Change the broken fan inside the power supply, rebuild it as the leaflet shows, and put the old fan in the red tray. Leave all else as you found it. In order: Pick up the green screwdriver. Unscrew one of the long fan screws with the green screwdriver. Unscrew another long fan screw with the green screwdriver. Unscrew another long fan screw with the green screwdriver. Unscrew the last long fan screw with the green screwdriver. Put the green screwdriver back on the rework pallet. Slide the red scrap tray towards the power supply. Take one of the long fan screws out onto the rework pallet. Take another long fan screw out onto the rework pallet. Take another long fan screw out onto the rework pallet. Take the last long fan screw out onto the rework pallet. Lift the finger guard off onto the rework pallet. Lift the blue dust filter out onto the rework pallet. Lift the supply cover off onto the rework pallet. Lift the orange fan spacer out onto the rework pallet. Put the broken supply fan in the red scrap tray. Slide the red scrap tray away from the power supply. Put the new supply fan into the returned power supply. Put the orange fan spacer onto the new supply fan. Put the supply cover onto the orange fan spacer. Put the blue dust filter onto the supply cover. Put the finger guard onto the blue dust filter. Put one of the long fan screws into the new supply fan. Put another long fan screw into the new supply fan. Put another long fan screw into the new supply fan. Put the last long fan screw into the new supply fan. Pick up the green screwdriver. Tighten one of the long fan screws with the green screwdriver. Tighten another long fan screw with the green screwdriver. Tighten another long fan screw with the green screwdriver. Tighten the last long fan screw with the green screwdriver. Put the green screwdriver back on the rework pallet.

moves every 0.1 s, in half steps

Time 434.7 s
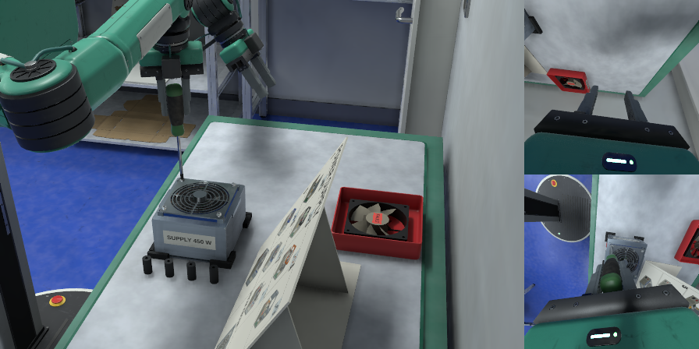C531 R461634534500600501600500504029e431587446 L505647591555582483530500595050e469593693

R498502499498566499500
R499502497500566500500
R499502497500566500500
R498502499498566499500
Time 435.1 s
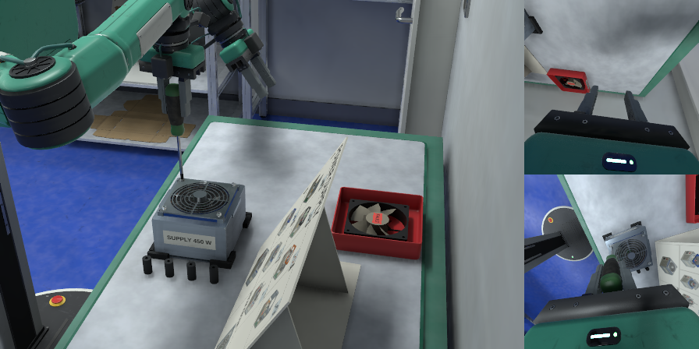C531 R461634534500600501589500455029e431586446 L505647591555582483530500595050e469593693

R498502499498566499500e501488503
R499502497500566500500
R497502497500566500500
R496502498500566500500
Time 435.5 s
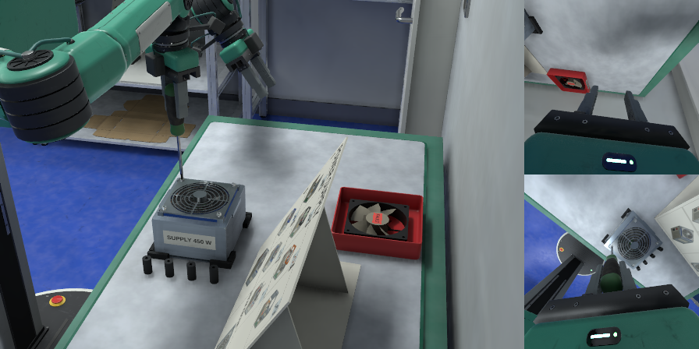C531 R461634534501600500557500418029e431584446 L505647591555582483530500595050e469593693

R498502499500564500500
R498502499499548502500
R498502499499532502500
R496502498500524500500
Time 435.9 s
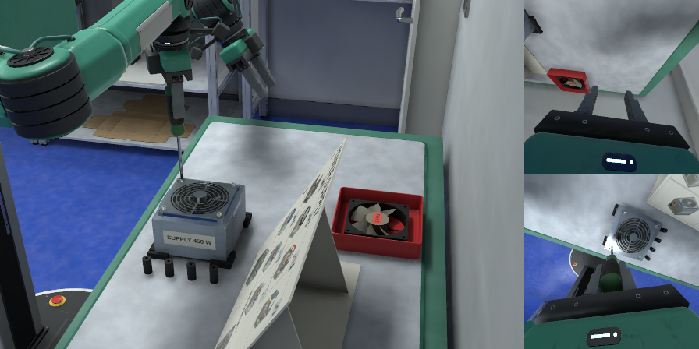C531 R461634534500600500528500404029e431583446 L505647591555582483530500595050e469593693

R496502498500524500500e498492499
R498498499500492500500
hold
hold
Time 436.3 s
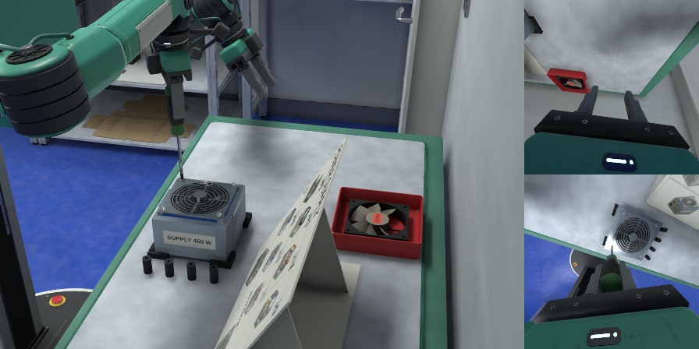C531 R461634534500600500530500404029e431582446 L505647591555582483530500595050e469593693

hold
hold
R498500499500512500500
R498500499500524500500
R498502499500528500500
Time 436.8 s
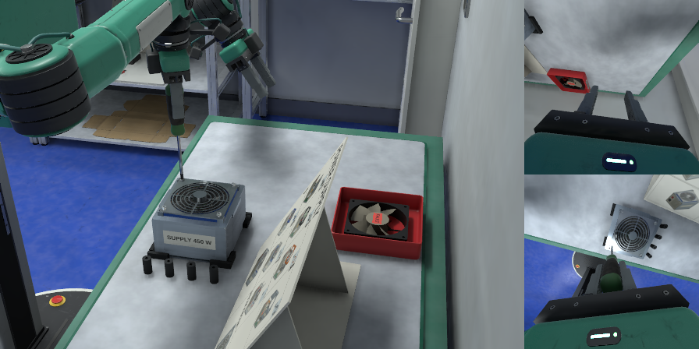C531 R461634534500600500521500402029e431582446 L505647591555582483530500595050e469593693

R498502499500526500500
R498502499500518500500
hold
hold
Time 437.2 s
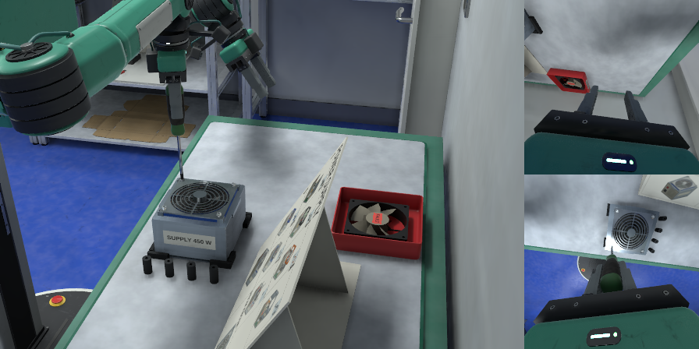C531 R461634534500600500510500400029e431582446 L505647591555582483530500595050e469593693

R498502499500496500500
R498500499500492500500
R498490499500494500500
R498482499
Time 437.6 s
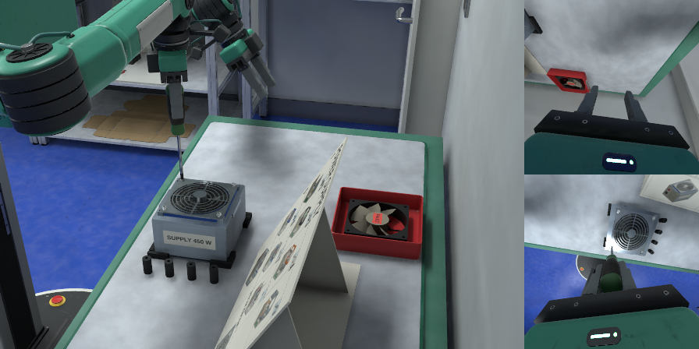C531 R461633534500600500513500401029e431581446 L505647591555582483530500595050e469593693

R497484501
hold
hold
hold
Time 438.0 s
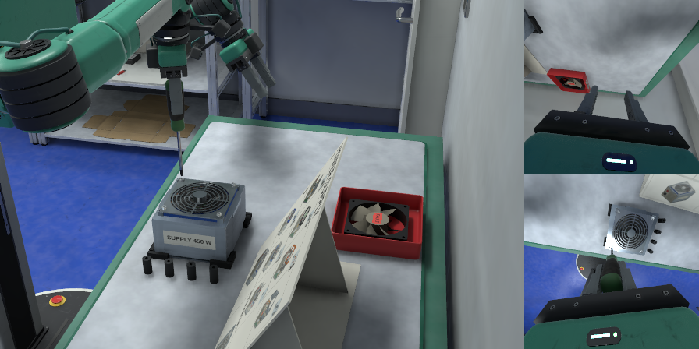C531 R461631534500600500514500401029e431581447 L505647591555582483530500595050e469593693

R502498490500476500500
R508496482500450500500
R512496474500430500500
R514498469498416499500
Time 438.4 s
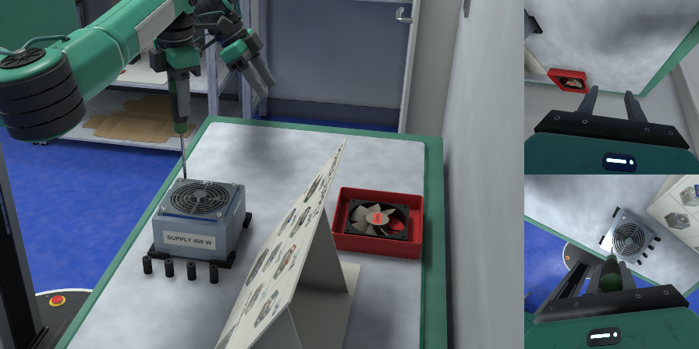C531 R464631530500600500553500415029e429583444 L505647591555582483530500595050e469593693

R517498468498410499500
R519496467500408500500
R517496466500406500500
R517496468498406499500
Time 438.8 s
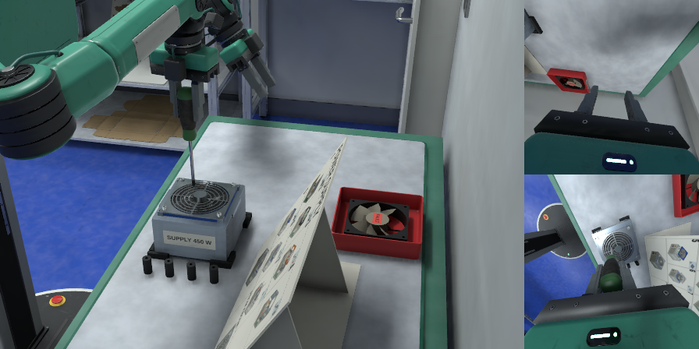C531 R468631523500600500592500462029e426587441 L505647591555582483530500595050e469593693

R517496468498408499500e488506488
R517498468500408500500
R517498468500406500500
R517496468498406499500
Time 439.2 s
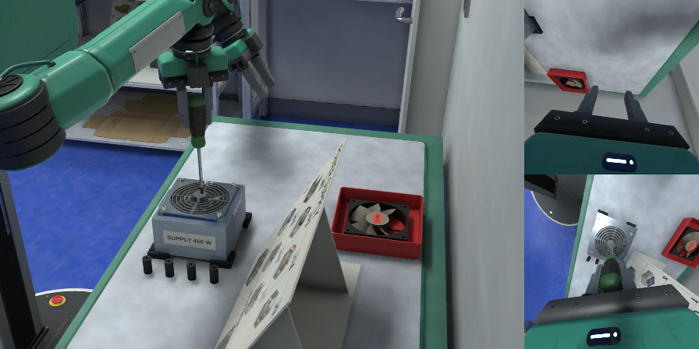C531 R472630515500600500592500540029e423589438 L505647591555582483530500595050e469593693

R517496468498406499500
R517496468498406499500
R517496468498406499500e491506491
R517496468498408499500e494504495
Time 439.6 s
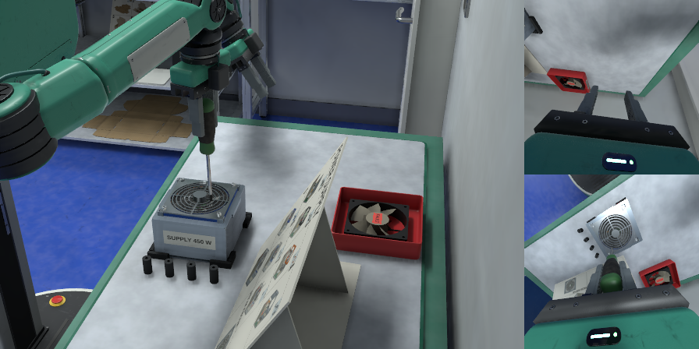C531 R477630508500600500543500590029e421591436 L505647591555582483530500595050e469593693

R517496468498410499500e494506495
R515496472500414500500e494504495
R513496477500432500500
R507498484498450499500
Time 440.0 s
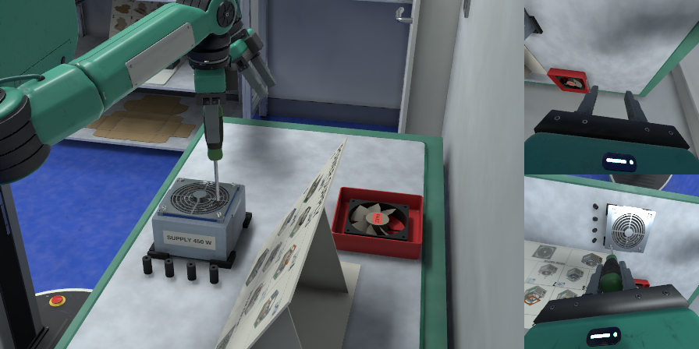C531 R480630503500600500491500600029e419592434 L505647591555582483530500595050e469593693

R503498493498474499500
hold
R497498501500498500500
hold
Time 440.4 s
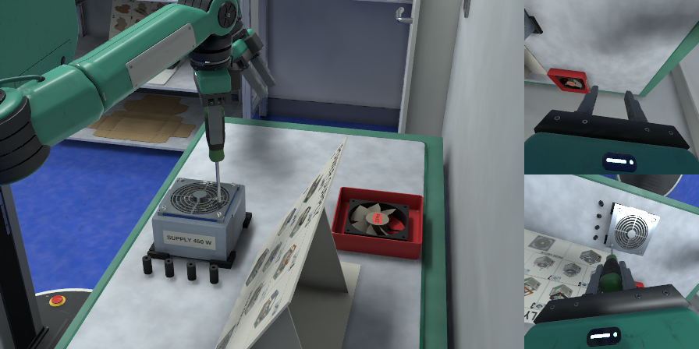C531 R481630502500600500479500598029e419592434 L505647591555582483530500595050e469593693

hold
R496504500
R493510501
R496514500
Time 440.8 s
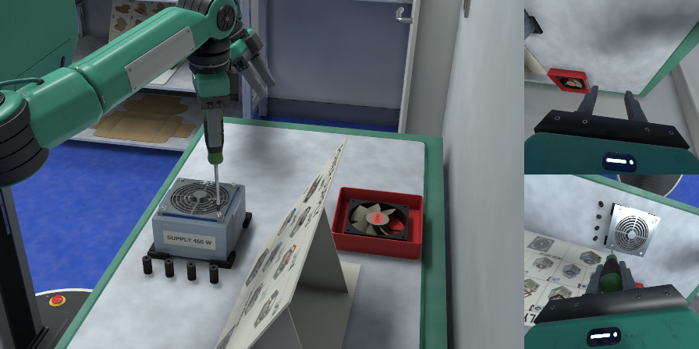C531 R480631502500600500479500598029e419593434 L505647591555582483530500595050e469593693

R497514501500508500500
R497508501500546500500
R497504501500586500500
R497502501500602500500
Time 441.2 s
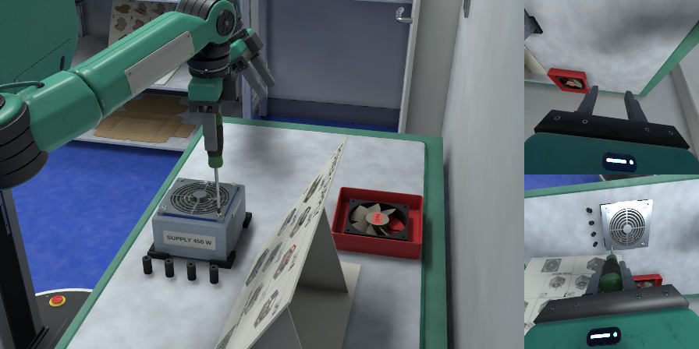C531 R480633502500600500523500597029e418594434 L505647591555582483530500595050e469593693

R500502500500608500500e505492504
R500502500500608500500
R498502499500608500500
R498502499500608500500
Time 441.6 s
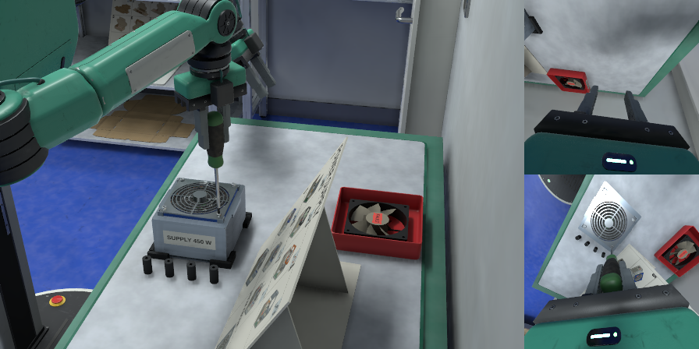C531 R480633502500600500582500558029e419592434 L505647591555582483530500595050e469593693

R498502499500606500500
R498502499500606500500e505494504
R498502499500608500500
R498502499499608502500
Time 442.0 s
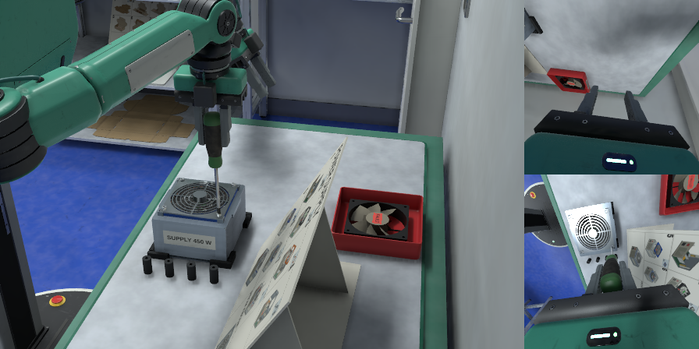C531 R480633502501600501596500470029e418591434 L505647591555582483530500595050e469593693

R498502499499606502500e505494504
R498502499499608502500
R496502498499610502500
R496502498499608502500
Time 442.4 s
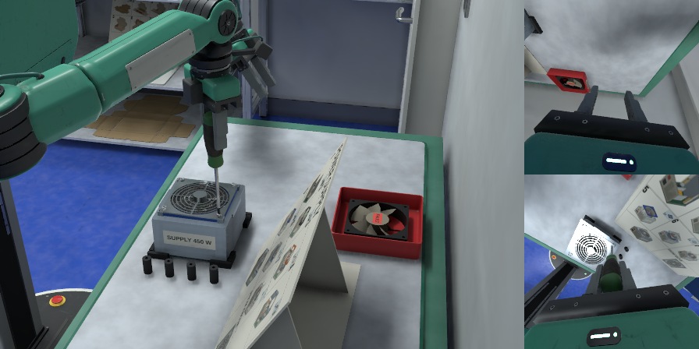C531 R481633502501600501552500415029e418590434 L505647591555582483530500595050e469593693

R496502498499608502500e505492504
R496502498499608502500
R496502498499608502500
R496502498501608503500
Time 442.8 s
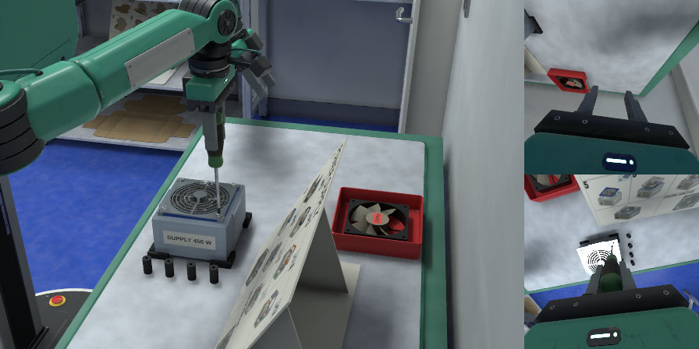C531 R481633502501600500473500404029e418589434 L505647591555582483530500595050e469593693

R496502498501608503500
R496502500501608503500e505494504
R496502500501608503500
R496502500501608503500
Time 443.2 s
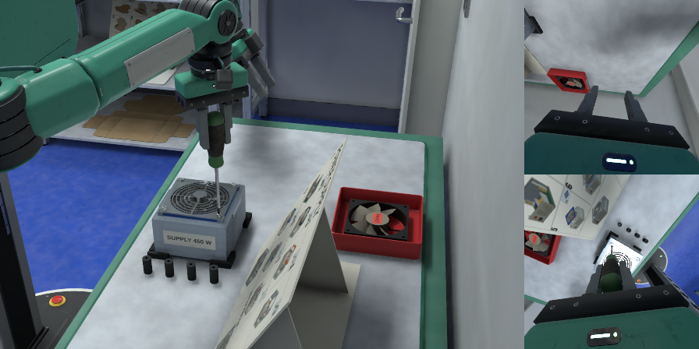C531 R481633502501600500407501463029e418588434 L505647591555582483530500595050e469593693

R496502500502600501500e503494503
R496502500502562501500
R497502501501522503500
hold
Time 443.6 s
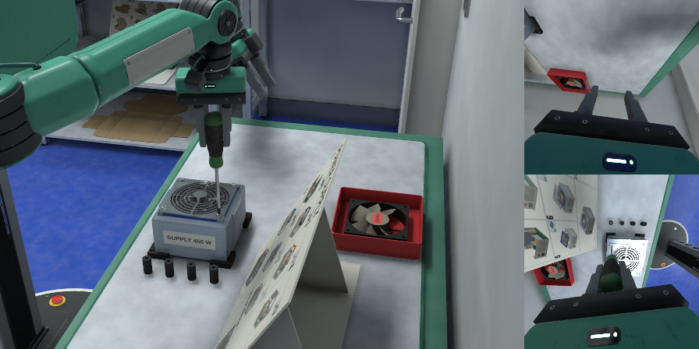C531 R481633502500600500400500501029e418587434 L505647591555582483530500595050e469593693

hold
R496496500
R496490500500492500500
R497488501500454500500
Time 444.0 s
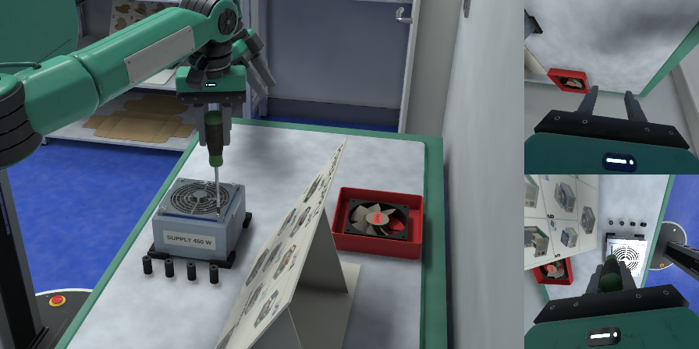C531 R481632502500600500400500493029e418586434 L505647591555582483530500595050e469593693

R497492501500414500500
R497498501500396500500
R499498502498392499500e504504502
R499498502498394499500
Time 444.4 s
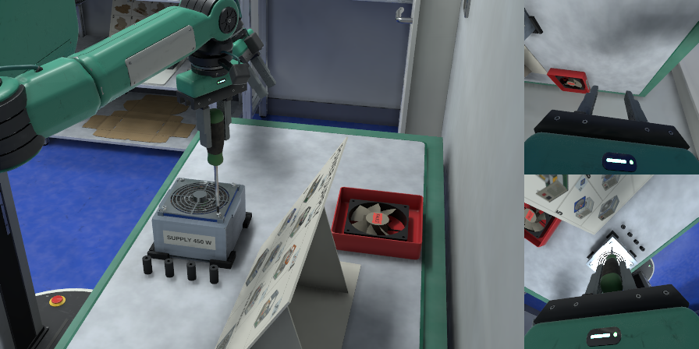C531 R481632502500600500434500425029e418588434 L505647591555582483530500595050e469593693

R497498501498394499500
R497498501500392500500
R497498501500392500500
R497498501498394499500e502502501
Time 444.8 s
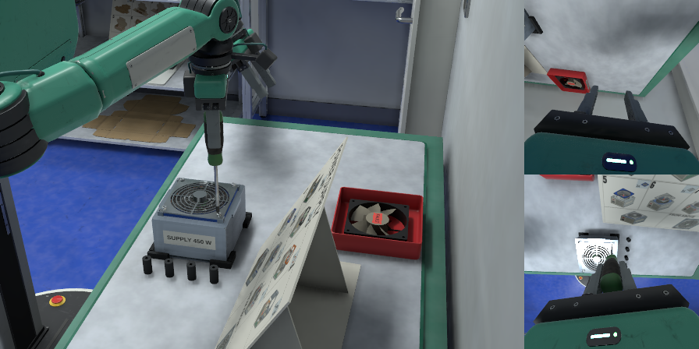C531 R481632502500600500510500401029e419589434 L505647591555582483530500595050e469593693

R495498502498394499500
R495496502500394500500
R497498501500392500500
R498500499500394500500
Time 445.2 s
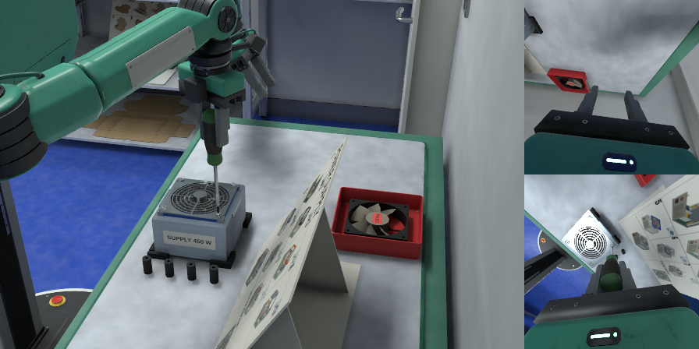C531 R480632502500600500580500439029e419590434 L505647591555582483530500595050e469593693

R496498500500394500500
R496496500498394499500e500498500
R496498500498394499500
R498498499498394499500
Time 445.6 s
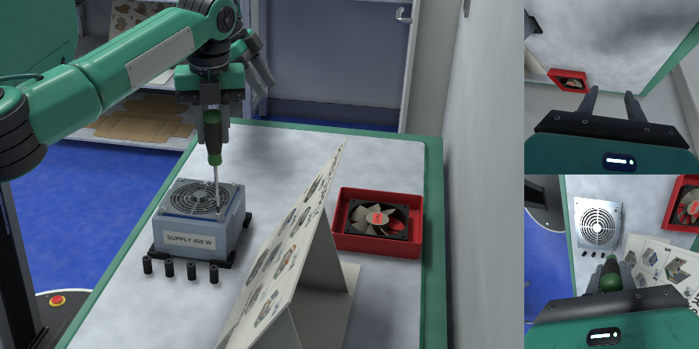C531 R480632502500600500599500516029e419591434 L505647591555582483530500595050e469593693

R498498499499392502500
R496498498499392502500
R498498499498392499500
R498498499498394499500e502502501
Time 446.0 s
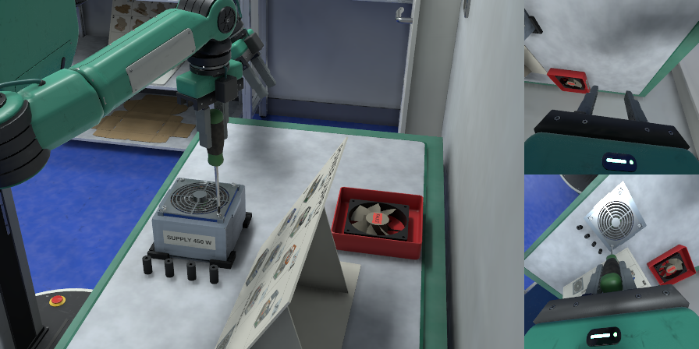C531 R480632502500600500555500583029e419593434 L505647591555582483530500595050e469593693

R496498500500394500500
R496498498500392500500
R498500499498400499500
R500504500498440499500
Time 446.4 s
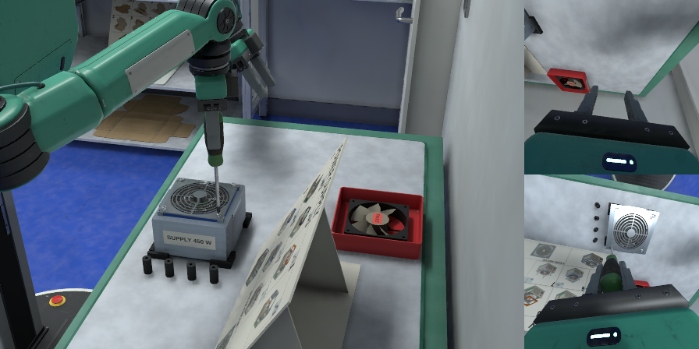C531 R480632502500600500483500599029e419594434 L505647591555582483530500595050e469593693

R497508501500486500500
R497506501500542500500
R497504501500586500500e500494500
R498504499500604500500
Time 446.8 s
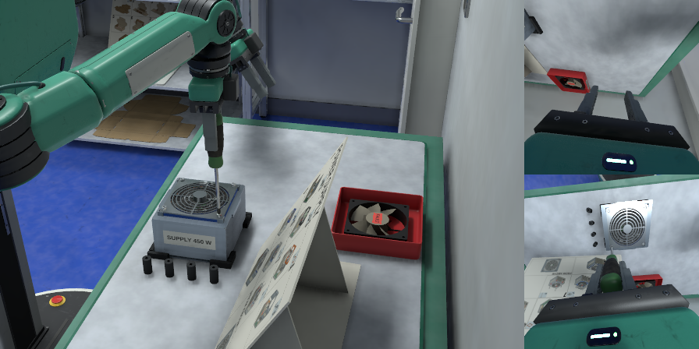C531 R480633502500600500523500597029e419594434 L505647591555582483530500595050e469593693

R498502499500608500500
R498502499500610500500
R498502499500610500500
R498502499500608500500
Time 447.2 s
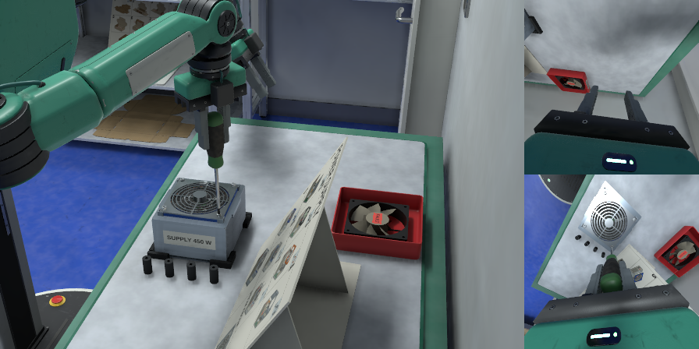C531 R480633502500600501587500549029e419593434 L505647591555582483530500595050e469594693

R498502499500608500500e505494504
R498502499500608500500
R498502499499610502500
R498502499499608502500
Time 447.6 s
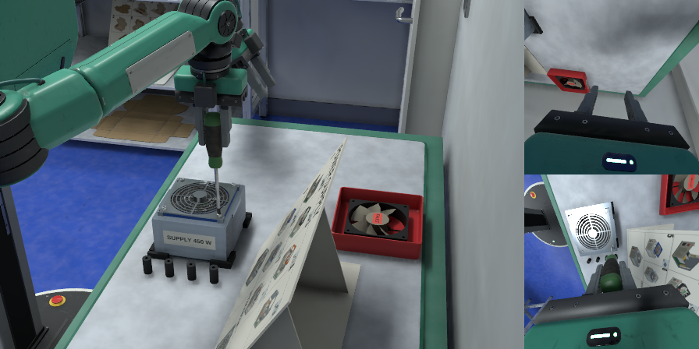C531 R480633502500600501595500470029e419592434 L505647591555582483530500595050e469593693

R498502499499608502500e505492504
R496502498500606500500
R496502498500608500500
R498502499499608502500
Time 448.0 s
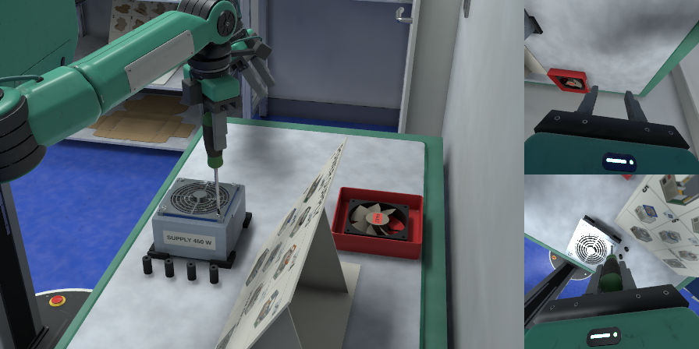C531 R480633502501600501552500415029e418591434 L505647591555582483530500595050e469593693

R498502499499608502500
R496502498499606502500e505492504
R496502498499608502500
R496502498501608503500
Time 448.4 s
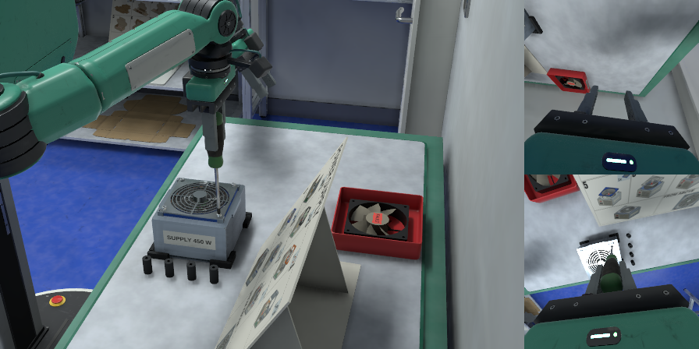C531 R481633502501600500463500407029e418590434 L505647591555582483530500595050e469593693

R496502498501606503500
R496502498501606503500
R496502500501608503500e503490503
R496502500499608502500
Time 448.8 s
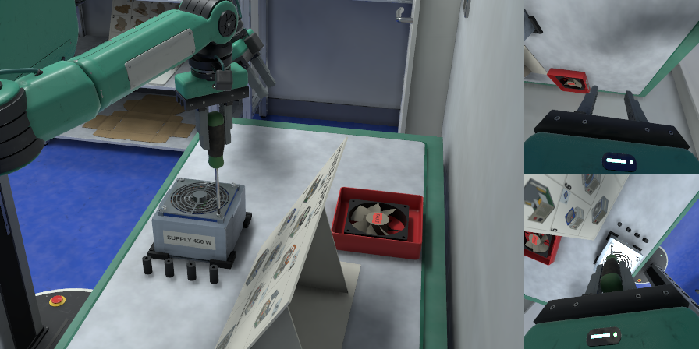C531 R481633502501600500411501455029e418589434 L505647591555582483530500595050e469593693

R496502500500598500500
R498502499502560501500
R498502499501520503500
hold
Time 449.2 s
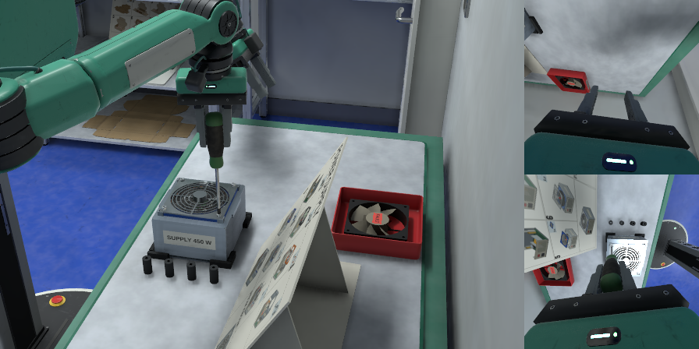C531 R481633502500600500400500501029e418588434 L505647591555582483530500595050e469593693

R497502501500500500500
hold
hold
R497496501
R497490501500490500500
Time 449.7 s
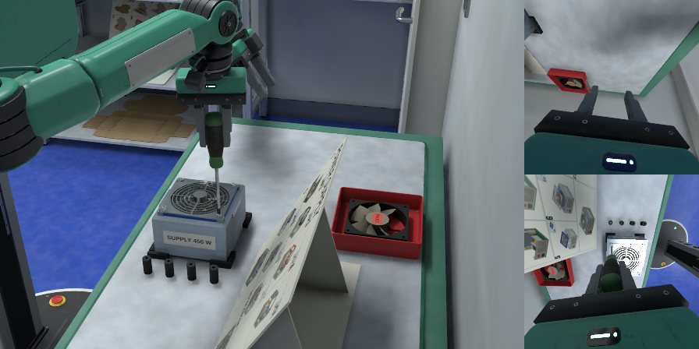C531 R481633502500600500400500501029e418588434 L505647591555582483530500595050e469593693

R497488501500454500500
R497492501500414500500
R497498501498396499500
R497498501498392499500
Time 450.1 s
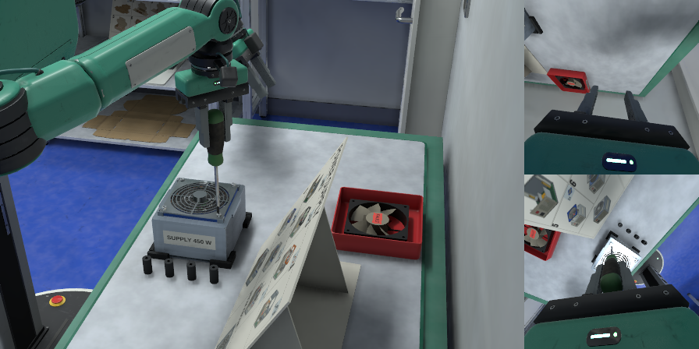C531 R481632502500600500420500440029e418589434 L505647591555582483530500595050e469593693

R497498501498394499500e502502501
R497498501500394500500
R497498503500392500500
R497498503500392500500
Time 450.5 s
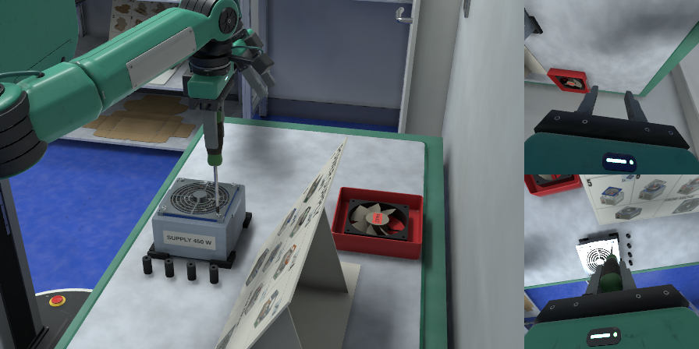C531 R481632502500600500489500401029e419590434 L505647591555582483530500595050e469593693

R497498501498392499500
R497498501498394499500e502502501
R496498500500394500500
R496496500500392500500
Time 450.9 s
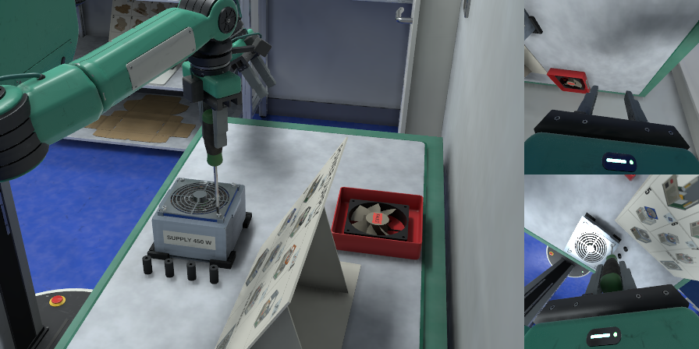C531 R480632502500600500557500418029e419591434 L505647591555582483530500595050e469593693

R496498500500392500500
R498498499498394499500
R498498499498392499500e502504501
R497498501500392500500
